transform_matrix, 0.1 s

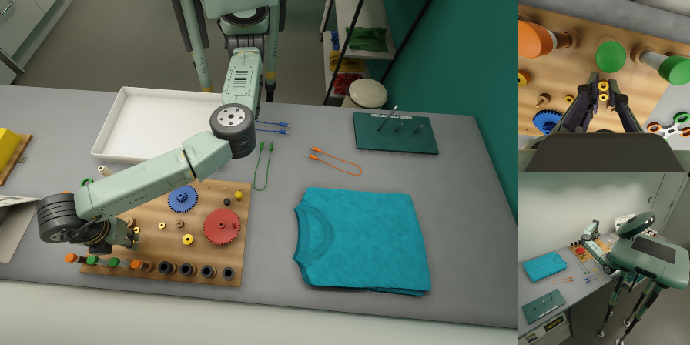R 649 -482 49, 0 0 -100, -23 -97 0, 16. Base. Camera 875 -183 720, -42 14 -90, 33 95 0
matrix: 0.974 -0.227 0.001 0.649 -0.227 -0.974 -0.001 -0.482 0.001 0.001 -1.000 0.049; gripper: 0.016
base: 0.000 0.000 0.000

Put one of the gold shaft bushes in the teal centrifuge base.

matrix: 0.978 -0.210 0.001 0.648 -0.210 -0.978 -0.001 -0.465 0.001 0.001 -1.000 0.092; gripper: 0.000
